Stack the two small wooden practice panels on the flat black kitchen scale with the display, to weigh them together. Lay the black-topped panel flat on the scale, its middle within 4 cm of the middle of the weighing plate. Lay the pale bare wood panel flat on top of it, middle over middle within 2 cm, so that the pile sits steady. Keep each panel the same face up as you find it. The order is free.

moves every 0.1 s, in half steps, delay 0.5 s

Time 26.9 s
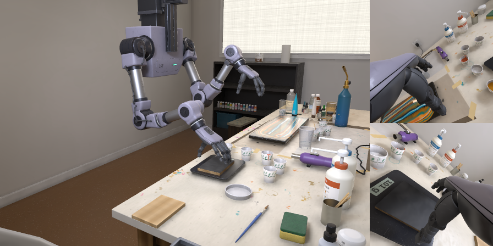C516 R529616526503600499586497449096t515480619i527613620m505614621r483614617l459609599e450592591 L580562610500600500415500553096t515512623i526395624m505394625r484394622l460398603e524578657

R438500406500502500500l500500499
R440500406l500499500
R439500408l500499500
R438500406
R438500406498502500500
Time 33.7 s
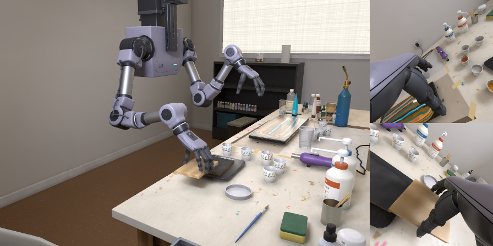C516 R515615506502600499585498447095t515490624i525600625m505600625r484600622l463590608e431585568 L580562610500600500415500553096t515512623i526395624m505394625r484394622l460398603e524578657

R526536539
R509534516i499480502r499497500
R503526505i499480502r499496501
R500514500i499480502r499496501
hold
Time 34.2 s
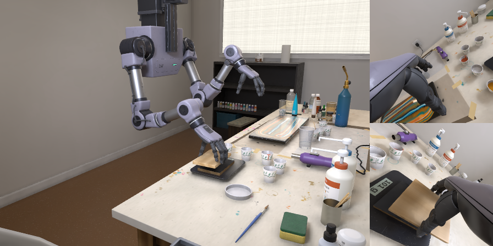C516 R531615529502600499586498448095t515490624i525600625m505600625r484600622l463590608e451592592 L580562610500600500415500553096t515512623i526395624m505394625r484394622l460398603e524578657

R500500500
hold
Rt501526504i500485502m500492500r499497500l500499501
R500502500t500508502i500495501m500497500r500499500l500500501
Rt500499500i500501500m500501500r500501500
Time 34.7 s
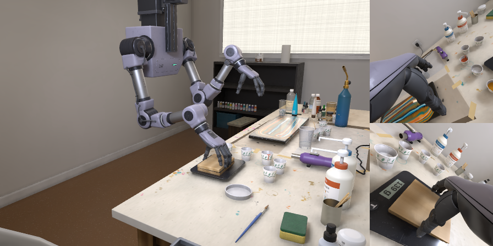C516 R534623535502600499586498448095t515490624i525600625m505600625r484600622l463590608e454592599 L580562610500600500415500553096t515512623i526395624m505394625r484394622l460398603e524578657

R500502500l500501499
Ri500501500m500501500r500501500
Rt500501500i500501500m500501500r500501500l499504499
Rt500498499i500503500m500503500r500503500l499506498
R500498500t500493497i501507499m500507499r499507499l498508497
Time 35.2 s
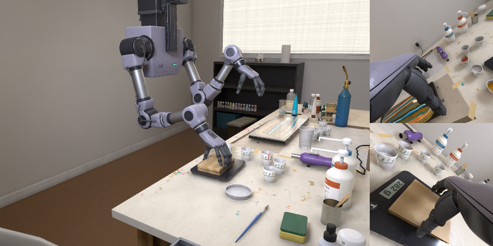C516 R534623535502600499586498448096t515489623i525600625m505600625r484601621l463590609e454592599 L580562610500600500415500553096t515512623i526395624m505394625r484394622l460398603e524578657

R500494500t500490494i501510496m500510497r499509497l498509496
R500486500t500493496m500509497r499508496l499506497
R498474500498500500500t500498498m500505497l499507496
R487454501t500501501l498508495
R475436502t500502501r500501500l498508494
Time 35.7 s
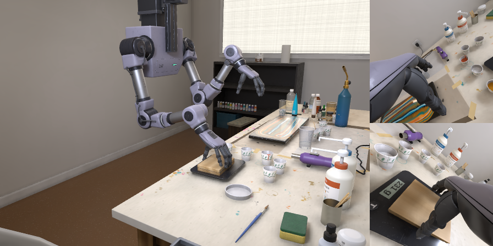C516 R534623535502600499586498448096t515487623i526603624m505603625r484603621l463592608e454592599 L580562610500600500415500553096t515512623i526395624m505394625r484394622l460398603e524578657

R456430502l499505496
R441432505
R435442507
R439448506
R456464504
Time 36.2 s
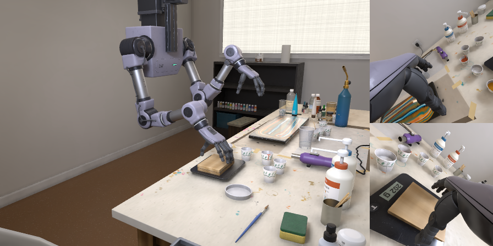C516 R533617535502600498586497448096t515479618i527613620m505613621r483613617l460603602e454592599 L580562610500600500415500553096t515512623i526395624m505394625r484394622l460398603e524578657

R470476503
R485490503
hold
hold
hold
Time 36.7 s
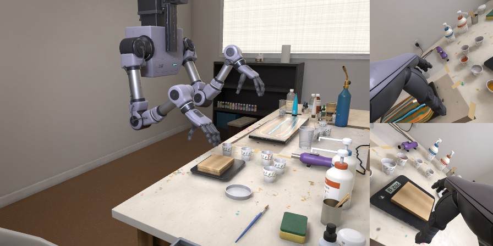C516 R519600536502600498586497448096t515481619i527613620m505614621r483613618l459608598e444593594 L580562610500600500415500553096t515512623i526395624m505394625r484394622l460398603e524578657

hold
hold
hold
hold
hold
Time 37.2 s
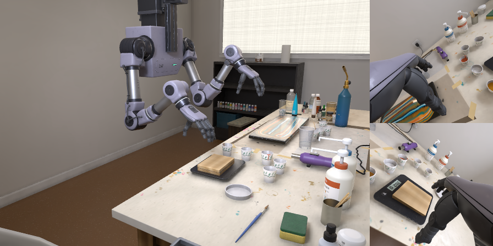C516 R515597537502600498586497448096t515481619i527613620m505614621r483613618l459608598e440593591 L580562610500600500415500553096t515512623i526395624m505394625r484394622l460398603e524578657

hold
hold
hold
hold
hold
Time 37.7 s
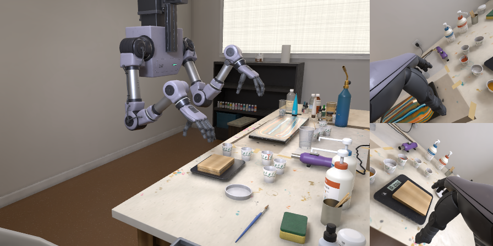C516 R515597537502600498586497448096t515481619i527613620m505614621r483613618l459608598e440593591 L580562610500600500415500553096t515512623i526395624m505394625r484394622l460398603e524578657

done
